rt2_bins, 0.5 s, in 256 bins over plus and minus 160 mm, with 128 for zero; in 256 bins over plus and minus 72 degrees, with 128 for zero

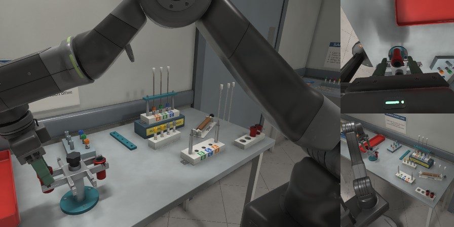R 427 529 126, 4 -23 -97, 99 15 0, 57. Camera -81 495 443, 80 -49 -36, -51 -86 3

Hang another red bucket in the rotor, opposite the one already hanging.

0 129 128 124 128 128 130 145
